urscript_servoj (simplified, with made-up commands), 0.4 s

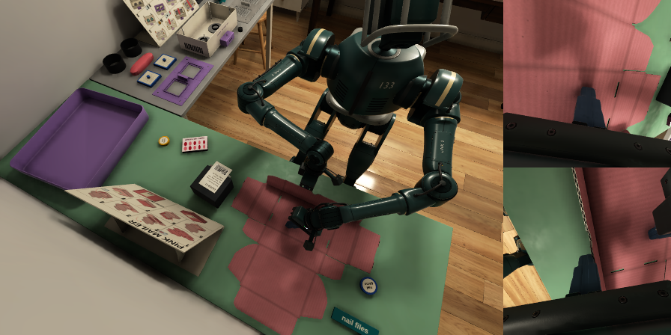R joints 91 18 -92 99 -96 86 -15, 440 -13 852, 11 1 -99, 99 10 11, 0. L joints 84 19 -98 68 -77 52 46, 584 -2 796, 15 -48 -86, 1 -87 49, 0. Torso joints 293. Base. Camera 849 40 1720, -38 -28 -88, -53 85 -4
right: servoj([1.5812, 0.3224, -1.6134, 1.7309, -1.6701, 1.5030, -0.2578])
right: rq_move(255)
left: servoj([1.4664, 0.3263, -1.7059, 1.1865, -1.3468, 0.9012, 0.8056])
left: rq_move(255)
set_torso([0.293])
set_base([0.000, 0.000, 0.0000])

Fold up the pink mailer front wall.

right: servoj([1.5711, 0.3363, -1.7764, 1.8479, -2.1946, 1.3198, -0.0163])
left: servoj([1.4579, 0.3201, -1.7101, 1.1800, -1.3405, 0.9113, 0.8012])
left: rq_move(254)
set_base([0.000, 0.000, -0.0001])
